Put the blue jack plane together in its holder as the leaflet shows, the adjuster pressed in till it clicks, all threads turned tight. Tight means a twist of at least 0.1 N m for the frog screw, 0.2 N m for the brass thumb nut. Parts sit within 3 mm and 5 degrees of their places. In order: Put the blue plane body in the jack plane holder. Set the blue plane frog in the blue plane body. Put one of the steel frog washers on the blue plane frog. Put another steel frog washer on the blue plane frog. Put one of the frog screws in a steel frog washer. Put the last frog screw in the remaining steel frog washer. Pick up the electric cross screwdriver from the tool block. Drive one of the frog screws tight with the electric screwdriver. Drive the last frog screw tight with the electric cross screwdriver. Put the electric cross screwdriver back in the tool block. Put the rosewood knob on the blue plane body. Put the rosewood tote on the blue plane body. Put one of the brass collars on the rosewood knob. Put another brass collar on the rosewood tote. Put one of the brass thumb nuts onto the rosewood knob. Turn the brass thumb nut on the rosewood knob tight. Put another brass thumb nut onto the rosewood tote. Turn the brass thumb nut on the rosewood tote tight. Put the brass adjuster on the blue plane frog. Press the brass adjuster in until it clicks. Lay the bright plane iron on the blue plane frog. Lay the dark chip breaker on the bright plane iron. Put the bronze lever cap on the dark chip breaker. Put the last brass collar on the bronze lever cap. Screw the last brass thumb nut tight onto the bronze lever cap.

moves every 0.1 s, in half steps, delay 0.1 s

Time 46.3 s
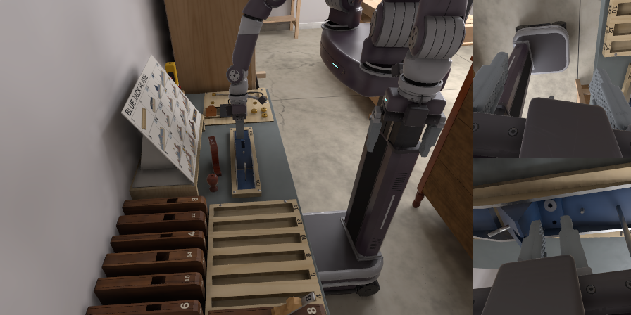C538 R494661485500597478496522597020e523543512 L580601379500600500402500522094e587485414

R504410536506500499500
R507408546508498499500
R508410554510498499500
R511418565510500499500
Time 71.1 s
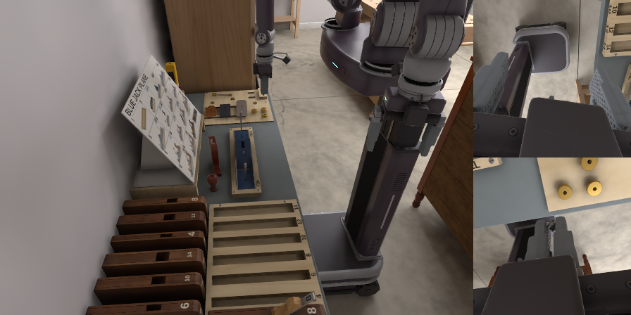C538 R519646537500600500495500600009e529519536 L580601379500600500402500522094e587485415

R482492399490500501500
R477496398490500501500
R471500398492500499500
R462506403492500499500
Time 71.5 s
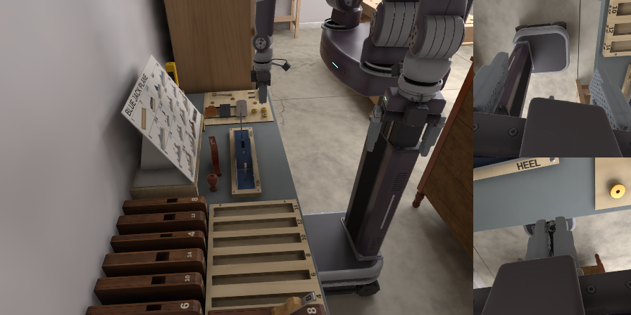C538 R516645517500600496495504600009e531519524 L580601379500600500402500522094e587485415

R452510406490500501500
R447516413490500501500
R442524422492500501500
R439536432492500501500
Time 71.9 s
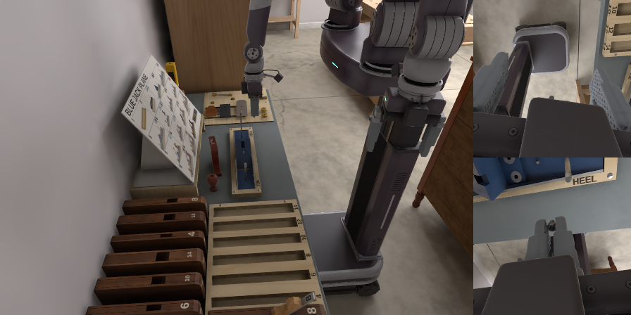C538 R505648494501600490495510599009e526527510 L580601379500600500402500522094e587485415

R442544448492502501500
R456550466
R472554481496500502500
R485548491
